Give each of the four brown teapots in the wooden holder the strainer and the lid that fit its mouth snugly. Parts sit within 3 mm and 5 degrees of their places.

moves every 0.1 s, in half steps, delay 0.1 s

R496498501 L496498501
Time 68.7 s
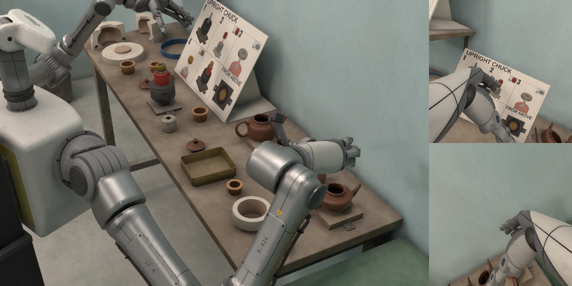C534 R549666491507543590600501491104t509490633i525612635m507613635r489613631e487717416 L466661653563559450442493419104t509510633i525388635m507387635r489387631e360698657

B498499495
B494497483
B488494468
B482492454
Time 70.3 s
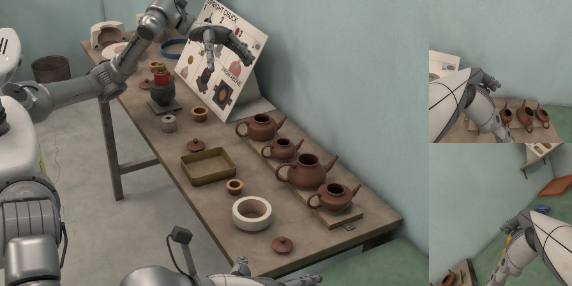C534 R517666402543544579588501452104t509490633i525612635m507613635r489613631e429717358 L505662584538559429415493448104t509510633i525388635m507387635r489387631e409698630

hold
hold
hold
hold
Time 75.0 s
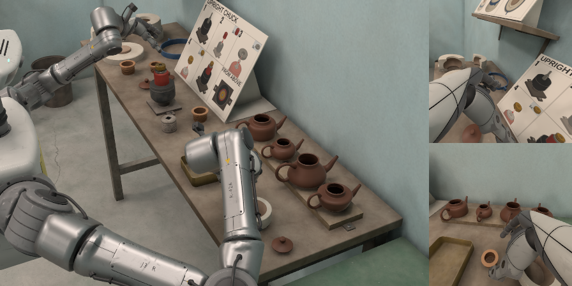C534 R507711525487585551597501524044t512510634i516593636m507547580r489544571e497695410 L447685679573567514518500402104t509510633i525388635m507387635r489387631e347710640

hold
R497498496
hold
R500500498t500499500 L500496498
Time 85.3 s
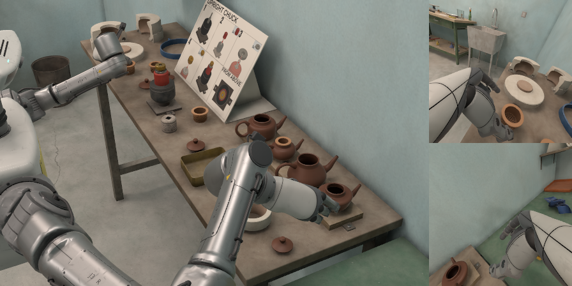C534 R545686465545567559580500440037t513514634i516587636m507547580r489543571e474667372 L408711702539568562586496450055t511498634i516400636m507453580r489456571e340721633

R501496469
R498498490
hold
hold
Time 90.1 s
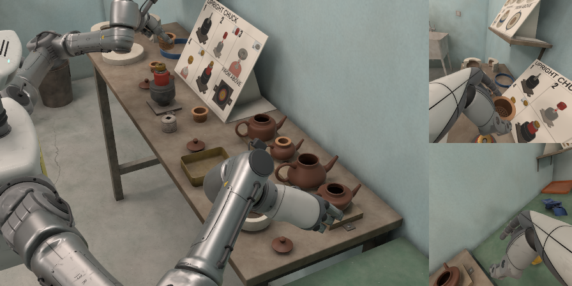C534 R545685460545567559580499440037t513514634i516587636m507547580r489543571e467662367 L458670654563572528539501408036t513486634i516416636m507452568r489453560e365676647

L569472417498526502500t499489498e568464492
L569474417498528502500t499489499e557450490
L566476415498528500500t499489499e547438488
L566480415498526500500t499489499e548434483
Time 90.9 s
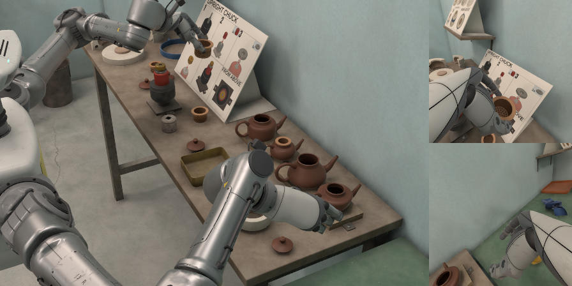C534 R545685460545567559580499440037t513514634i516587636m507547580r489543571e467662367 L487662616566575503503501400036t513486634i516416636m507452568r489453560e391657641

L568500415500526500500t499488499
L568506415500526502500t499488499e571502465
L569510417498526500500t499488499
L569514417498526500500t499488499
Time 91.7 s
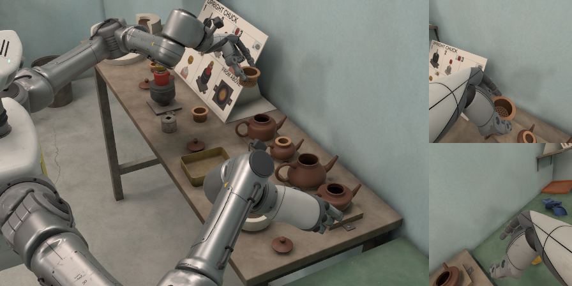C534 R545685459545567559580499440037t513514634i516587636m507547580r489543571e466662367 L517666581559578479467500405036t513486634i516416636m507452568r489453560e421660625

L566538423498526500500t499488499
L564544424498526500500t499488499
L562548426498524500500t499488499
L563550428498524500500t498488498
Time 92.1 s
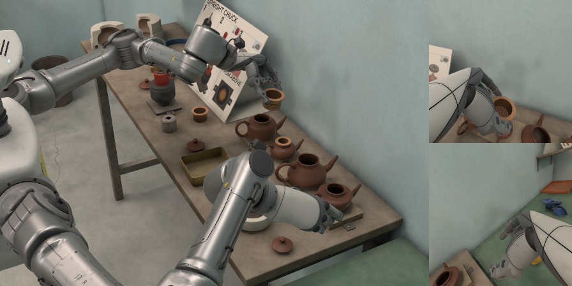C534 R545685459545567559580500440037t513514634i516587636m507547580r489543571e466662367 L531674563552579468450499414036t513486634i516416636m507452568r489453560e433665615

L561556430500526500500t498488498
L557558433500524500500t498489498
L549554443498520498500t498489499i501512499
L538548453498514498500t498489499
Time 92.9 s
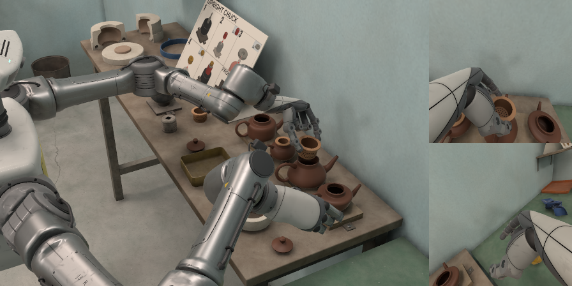C534 R546685459545567559580500440037t513514634i516587636m507547580r489543571e467662367 L553695537540580455428497431036t513486634i516416636m507452568r489453560e446677597

Lt498488498i501511498
Lt498488498
Lt498488499
Lt498487499i501510499
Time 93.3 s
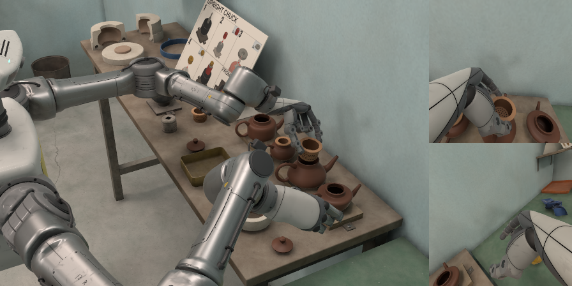C534 R545685460545567559580500440037t513514634i516587636m507547580r489543571e466662367 L553696536540580455428497431036t513486634i516416636m507452568r489453560e446677596

Lt498487499
L494498503t498487499
Lt498488499
Lt498488499
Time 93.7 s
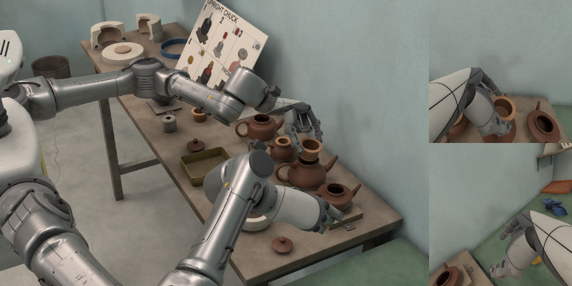C534 R545685459545567559580500440037t513514634i516587636m507547580r489543571e466662367 L553696536540580455428497431036t513486634i517416636m507452568r489453560e446677597

Lt498488499
Lt498488499
L498500500t498488499
L500504500503500504500t498488499
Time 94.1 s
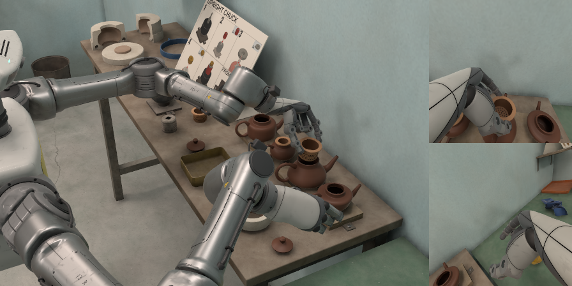C534 R545685459545567559580500440037t513514634i516587636m507547580r489543571e466662367 L553696537540580455428497431036t513486634i517416636m507452568r489453560e446677597

L500508500503500506500t498488498e508488488
L500506500t498488498
L498504500t498488498
L496504501t498488499i501511499
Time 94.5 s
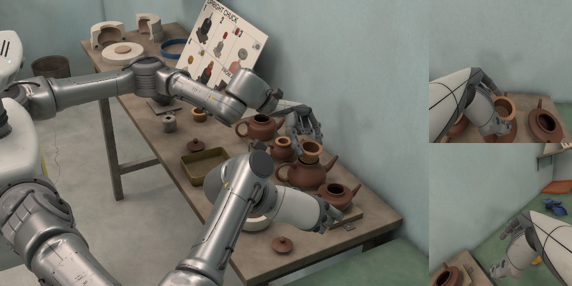C534 R545685459545567559580500440037t513514634i516587636m507547580r489543571e466662367 L554698536538581456428496431036t513486634i517416636m507452568r489453560e447676596

L498504500t498488499
L500502498t498489499
L500500498500500498500t498489499
L496502501497500496500t498489499
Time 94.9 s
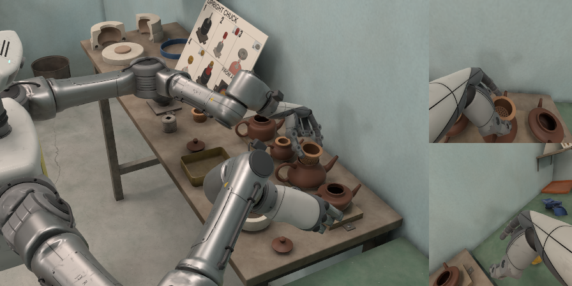C534 R545685460545567559580500440037t513514634i516587636m507547580r489543571e466662367 L554699536538581456428496431036t513486634i517416636m507452568r489453560e447677595

L493504505493500493500t498488499
L489506508485500486500t498488499
L490508510485500484500t498488498
L491510508488500488500t498488498
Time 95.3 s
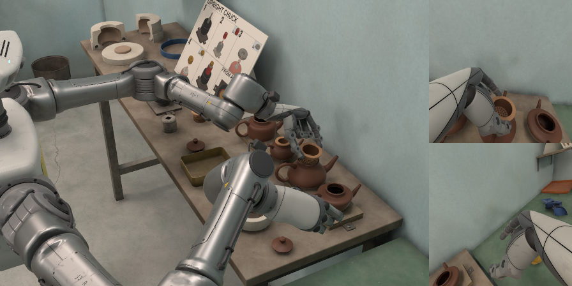C534 R545685459545567559580500440037t513514634i516587636m507547580r489543571e466662367 L553700537543576452428496431036t513486634i517416636m507452568r489453560e445681598

L494518503493500493500t498488498
L496526501t498489499
L496526501t498489499
L496518501t498489499
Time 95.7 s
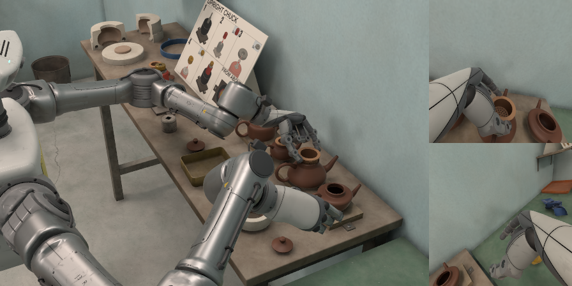C534 R545685459545567559580500440037t513514634i516587636m507547580r489543571e466662367 L553705537547571447428496431036t513486634i517416636m507452568r489453560e442688601

L496510501t498488499
L498502500t498488499
Lt498488499
Lt498488499
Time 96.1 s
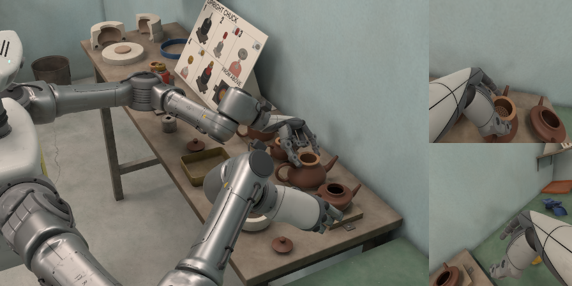C534 R545685460545567559580500440037t513514634i516587636m507547580r489543571e466662367 L553707537547571447428496431036t513486634i517416636m507452568r489453560e442690601

Lt498488499
Lt499494499i501506499
Lt500500499i500500501
L498496500t500501500i500499500
hold
L494490503t500501500i500499499
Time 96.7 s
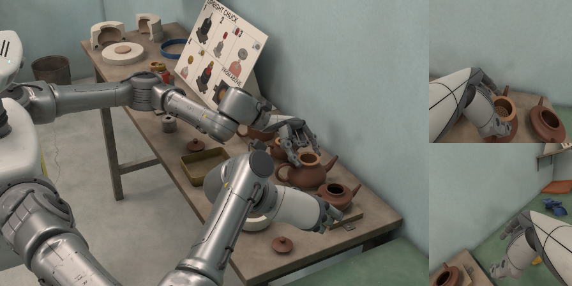C534 R545685460545567559580500440037t513514634i516587636m507547580r489543571e466662367 L553707537547571447428496431038t512487633i517414636m507452568r489453560e442690601

L493484505t500501500i500499500
L491476506t499504500i500495500m500500501e499482506
L491470508t499507500i500491500m500501506r500502505
L479470520t499508500i500490500
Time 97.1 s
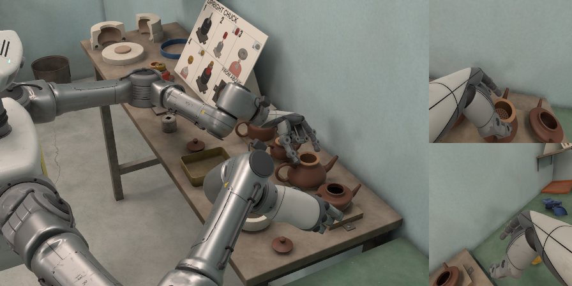C534 R545685460545567559580500440037t513514634i516587636m507547580r489543571e466662367 L552704538547571447428497431043t512490634i517411636m507452569r489453560e441688602

L458476540500496500500t499505500m500500507r500501506
L441482559500490500500t500502500m500500506r500501506e462498551
L429488567500480502500m500500505r500501505e457496554
L421494571500474502500m500500503r500501504e456500550
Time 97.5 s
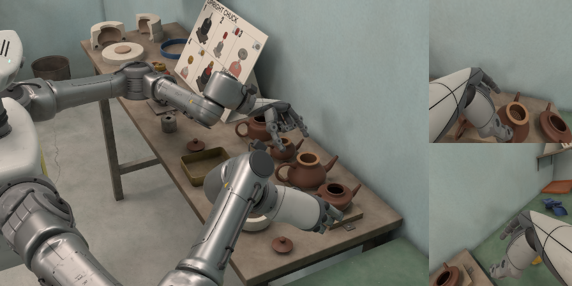C534 R545685460545567559580500440037t513514634i516587636m507547580r489543571e466662367 L545699546549571449431497428053t511496634i517403636m507453577r489455567e436686610

L421498571501474504500m500500502r500501502
L421502573501474504500
L421502573501472504500e451502543
L421506571503472504500e450498541
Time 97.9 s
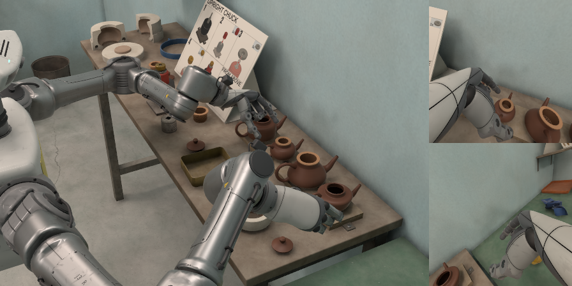C534 R545685459545567559580500440037t513514634i516587636m507547580r489543571e466662367 L526699564558572462448496414052t511496634i517403636m507453580r489457571e425688621

L423508570503472504500
L423508572501472504500
L423510572501472506500e451502531
L423512572501470506500e449498531
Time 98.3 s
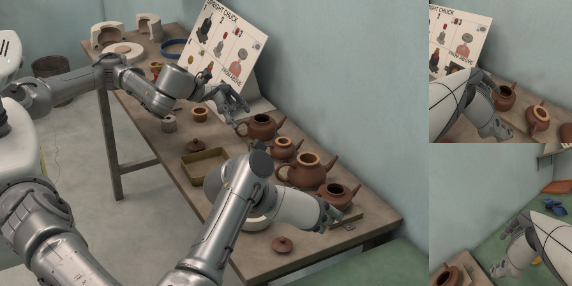C534 R545685460545567559580500440037t513514634i516587636m507547580r489543571e466662367 L510701580564573475468496405052t511496634i517403636m507453580r489457571e413688630

L423514572503470504500e446500530
L424516574503472504500e442502528
L426516574501472504500e440502527
L428518574501472504500e441502523
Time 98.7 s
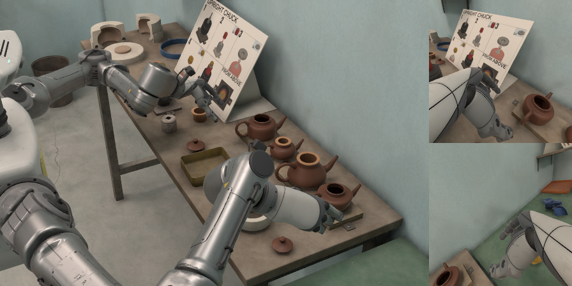C534 R545685460545567559580500440037t513514634i516587636m507547580r489543571e466662367 L496704595566574488486497401052t511496634i517403636m507453580r489457571e401688637

L428520574503472504500e439504521
L430522573503472504500e438502519
R498498500 L435522570501472504500e444496516
L446520560501478504500
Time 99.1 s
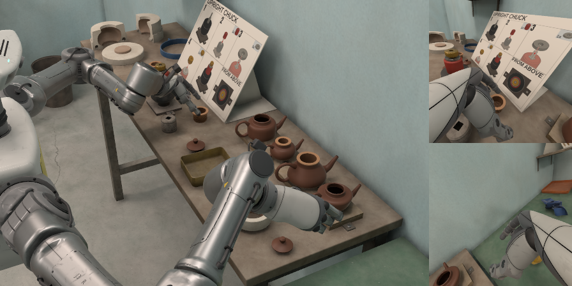C534 R545685460545567559580500440037t513514634i516587636m507547580r489543571e466662367 L479709613565576504509497400052t511496634i517403636m507453580r489457571e386689642

L460516548
L475510531
hold
L496500503
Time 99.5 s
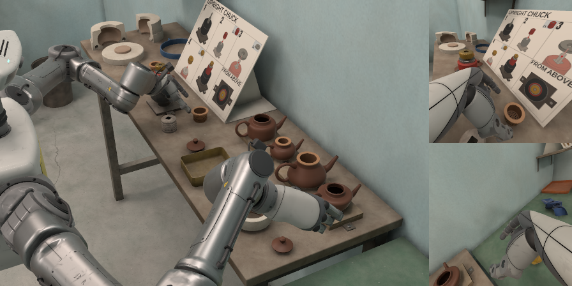C534 R545685460545567559580499440037t513514634i516587636m507547580r489543571e466662367 L471712622564577508516498401052t511496634i517403636m507453580r489457571e375688645

hold
hold
hold
L510510500t500498500
L525524502t501494500i499503499
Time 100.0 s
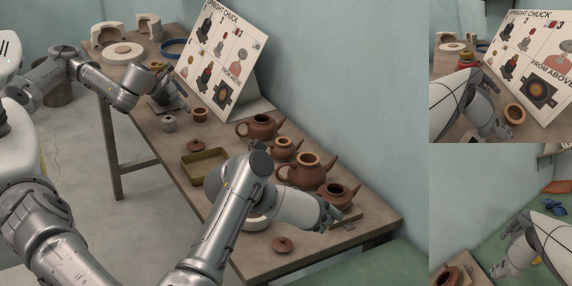C534 R545685460545567559580500440037t513514634i516587636m507547580r489543571e467662367 L471712622564577509516498401052t511496634i517403636m507453580r489457571e375688645

L533532504
L533532504t501495500i500504500
L525524504t501495500i500506500
L514518502i500506500
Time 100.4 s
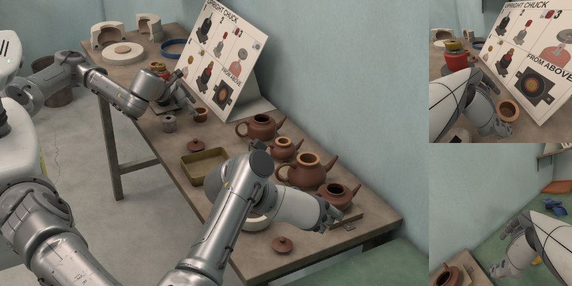C534 R546685460545567559580500440037t513514634i516587636m507547580r489543571e467662367 L478718623563577508516498401045t512490634i516406635m507453580r489457571e380692643

L506508501t501496500i500505500
Lt500497500i500505500
Li500505500
Li500505500
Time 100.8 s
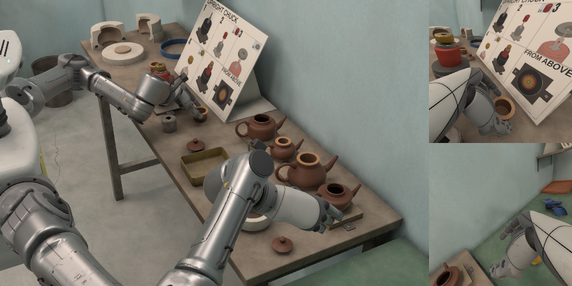C534 R545685460545567559580499440037t513514634i516587636m507547580r489543571e466662367 L481721623564577509516498401037t513486634i516413635m507453580r489457571e381694643

Lt500499500i500505500
Lt499502500i500501500
Lt500497500i501504500m500500499r500500499
Lt500492499i501507499m500500497r500500497
Lt500489499i501511498m500500496
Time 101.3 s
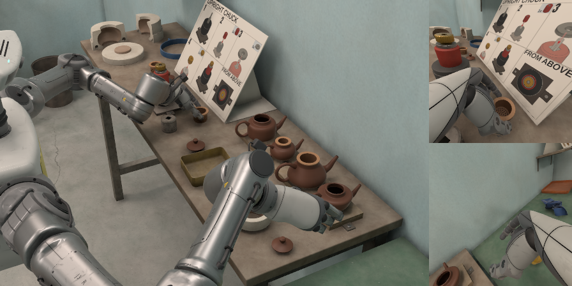C534 R545685460545567559580500440037t513514634i516587636m507547580r489543571e466662367 L481721623564577509516498401036t513486634i516417635m507453580r489457571e381694643

Lt500490499r500500497
Lt501488499i501512498m500500497r500500497
Lt501488499i501511499m500500497r500500497
L500496498t501488499m500500497r500500497
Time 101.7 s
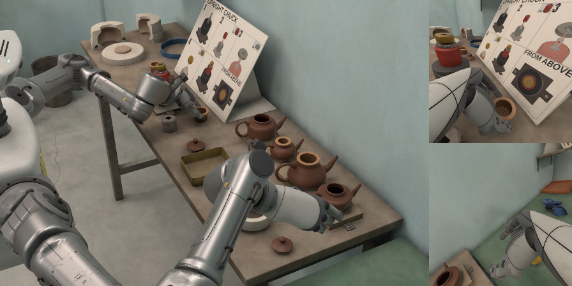C534 R545685460545567559580500440037t513514634i516587636m507547580r489543571e467662367 L481721623564577509516498401033t513485634i516419635m507453576r489457568e381694643

L507478495t501488499m500500497r500499497e514486500
L516456489500502500500t501488499m500500497r500499497e528478497
L536440475500510502500t500488499m500500497r500499497e544472494
L555436464501520506500t500489499m500500497
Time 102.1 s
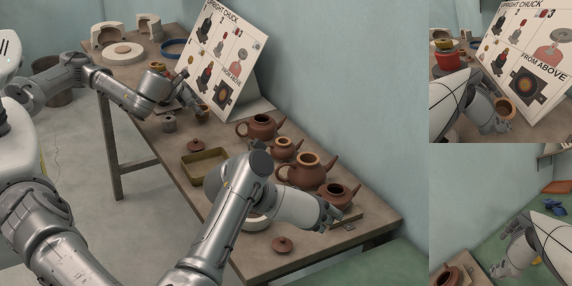C534 R545685460545567559580499440037t513514634i516587636m507547580r489543571e467662367 L483716622564577508515498401033t513484634i516419635m507453572r489456563e384692642

L565438456501524508500t500489499m500499497r500499498
L571444453499526508500t500489499
L575450452499526508500t500489499r499498499e569466476
L577456450501526508500t500489499
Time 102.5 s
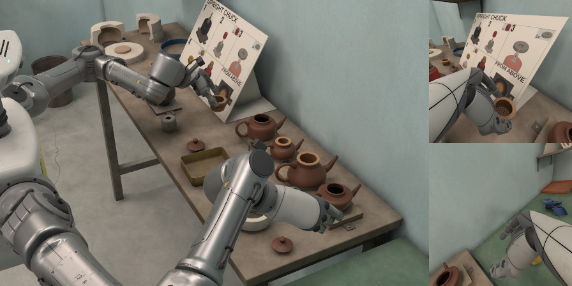C534 R546685460545567559580499440037t513514634i516587636m507547580r489543571e467662367 L497704612559580498499498400033t513484634i516419635m507452568r489455561e398685639

L578464448501526508500t500488498
L580472447501526508500t500488498
L578484450499526506500t500488499e564486460
L573496453499522504500t500489499e556486462
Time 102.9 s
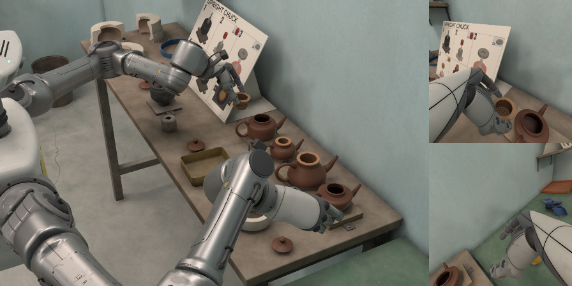C534 R546685460545567559580499440037t513514634i516587636m507547580r489543571e467662367 L514696601552585488480499402033t513484634i516419635m507452568r488453560e414679631

L557506464500514502500t500489499
L536512475t500489499
L516510489t500489499
Lt500489499
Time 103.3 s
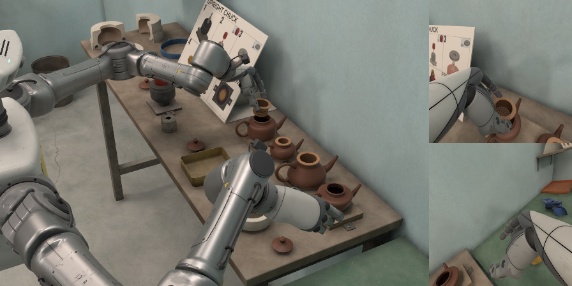C534 R546685459545567559580500440037t513514634i516587636m507547580r489543571e466662367 L527697592547587482469498405033t513484634i516419635m507452568r488453560e424677624

Lt500489499
Lt500488499
L496500501t500488499
L496504501t500489499
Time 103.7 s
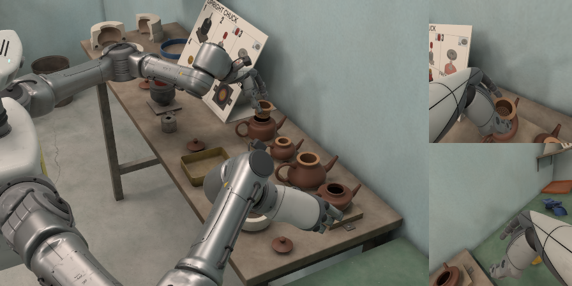C534 R545685460545567559580500440037t513514634i516587636m507547580r489543571e466662367 L528698591548586482469498405033t513484634i516419635m507452568r488453560e424678624

L496508503498500502500t500489498
L496510503t500489498
L496508503t500489498
L496506501t500489499
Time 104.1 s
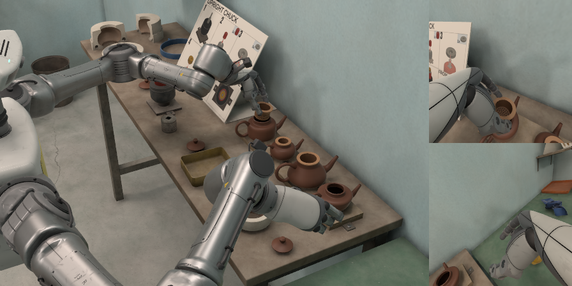C534 R546685459545567559580500440037t513514634i516587636m507547580r489543571e466662367 L528700591547587482469497405033t513484634i516419635m507452568r488453560e424679624

L498504500t500489499
L500502500t500489499
L502500500t500488499
L498502500499500496500t500489499
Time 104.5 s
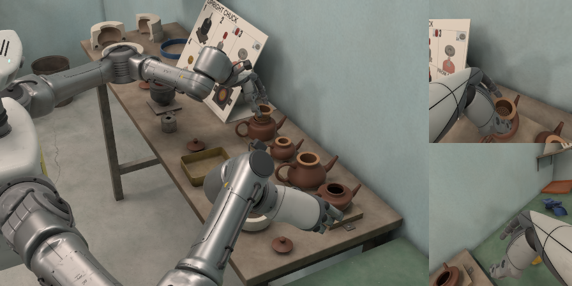C534 R546685460545567559580500440037t513514634i516587636m507547580r489543571e466662367 L528701591547587482469497405033t513484634i516419635m507452568r488453560e424680624

L494504501499500492500t500489499
L488506502496500487500t500489499
L487508504493500481500t500489499
L489510504495500481500t500489499
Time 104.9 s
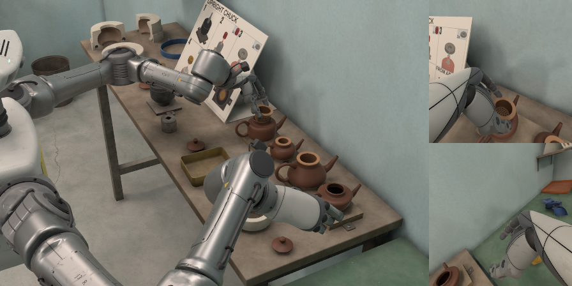C534 R546685460545567559580500440037t513514634i516587636m507547580r489543571e466662367 L528702591550584481469497405033t513484634i516419635m507452568r488453560e422682625

L492512501496500487500t500488499
L494518501497500492500t500488499
L496524501t500489499
L498522502t500489499
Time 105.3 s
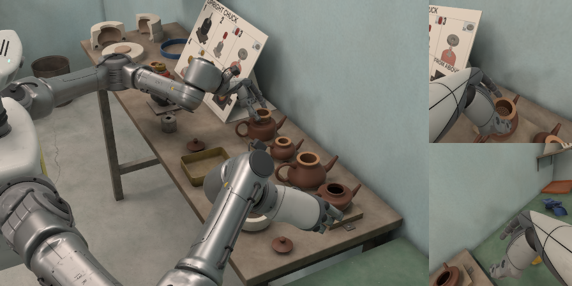C534 R545685460545567559580500440037t513514634i516587636m507547580r489543571e466662367 L527705592560577478469497405033t513484634i516419635m507452568r488453560e417688627

L498512502t500489499e500502500
L496506501t500489499
Lt500489499
Lt500489499
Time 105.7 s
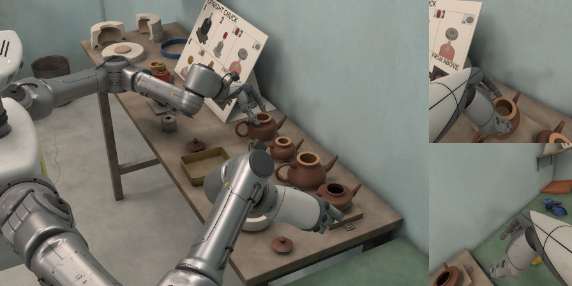C534 R545685460545567559580500440037t513514634i516587636m507547580r489543571e466662367 L527709592560577478469497405033t513484634i517419635m507452568r488453560e417690628

Lt500489499
Lt500492499i501509499
Lt500497500i500503500
L498498500t500501500i500499500
L498496500
L498494500t500501500i500499500
L494488501t500501500
L492480503t499503500i500497500
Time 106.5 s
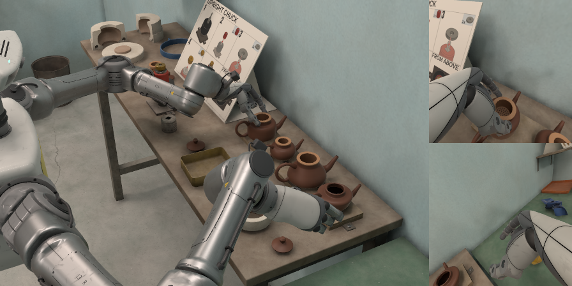C534 R546685460545567559580500440037t513514634i516587636m507547580r489543571e466662367 L527708592560577478469497405036t513486634i517417636m507452568r488453560e417690628

L490472504t499506500i500492500m500501503r500501503
L487462506t499508500i500489500m500501507r501503506
L479446518500498500500m500502508r501503507
L471432530500496500500t500502500m500500507r500502507e483460517
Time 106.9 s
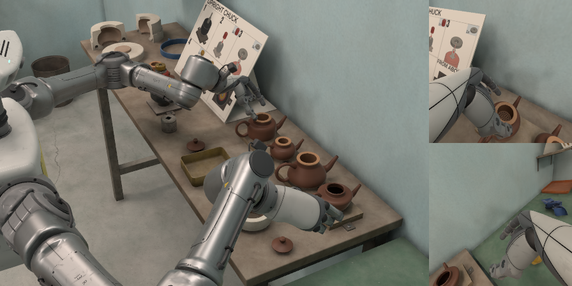C534 R546685460545567559580500440037t513514634i516587636m507547580r489543571e466662367 L525701593560577478469497405046t512493634i517408636m507453573r489456565e416687629

L461424543500492500500m500500505e474450523
L450422553500488500500r500500503
L442430563500486498500m500500502
L437442568500486498500
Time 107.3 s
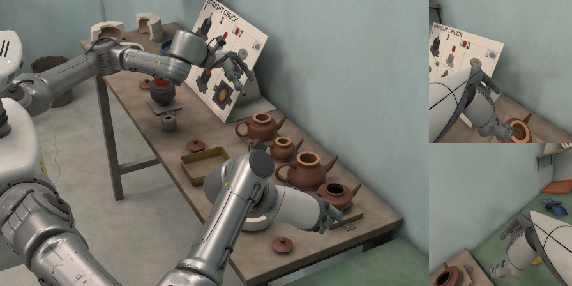C534 R545685460545567559580500440037t513514634i516587636m507547580r489543571e466662367 L516685603562576482476497403048t511493634i517405636m507453579r489457570e410678634

L434456575500486500500r500500501
L430466577502486500500e431478532
L428478578502486500500e424480530
L427486580500486498500e419484524
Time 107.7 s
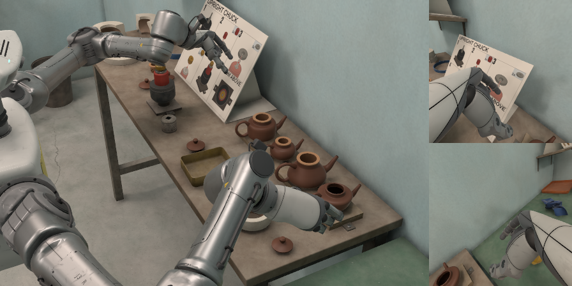C534 R546685460545567559580500440037t513514634i516587636m507547580r489543571e466662367 L504677618564576488485498401048t511493634i517405636m507453580r489457571e396672640

L427496580500486498500
L427502580500486500500
L429508580500486500500
L429514580500486498500e410486508
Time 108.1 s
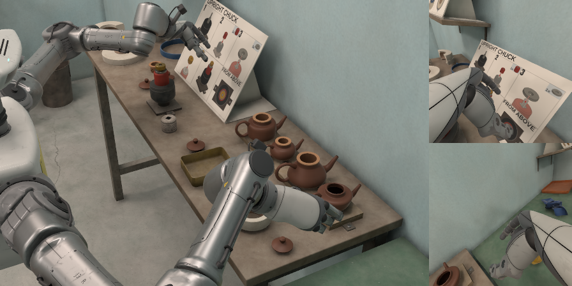C534 R545685460545567559580500440037t513514634i516587636m507547580r489543571e466662367 L486676638566575496496498400048t511493634i517405636m507453580r489457571e377669646

L428518578500486498500
L428522578502486500500
L428526578502486500500
L430530577500486498500
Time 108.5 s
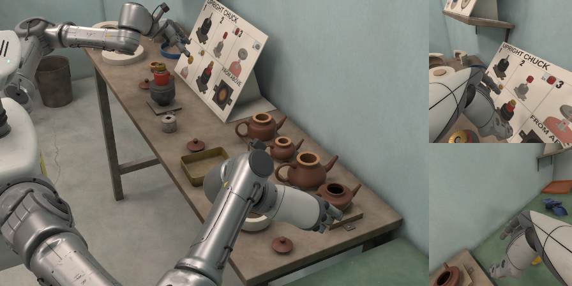C534 R545685460545567559580499440037t513514634i516587636m507547580r489543571e466662367 L471681656567574503507498400048t511493634i517405636m507453580r489457571e356666646

L432532575500484498500
L432534575502484498500e436466483
L434536575502486500500
L434540573500486500500
